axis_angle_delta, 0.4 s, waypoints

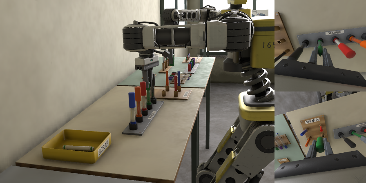R 318 -260 182, 0 0 -100, 3 100 0, 23. L 388 -62 118, 0 0 -100, 36 93 0, 17. Base. Camera 73 1201 464, 27 -92 -28, -96 -26 -5

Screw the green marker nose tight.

right position: 0.0 0.0 0.0; gripper: 0.0
left position: 0.0 0.0 0.0; rotation: 0.49 0.03 -0.87 0.3; gripper: 4.0
base: 0.0 0.0 0.0
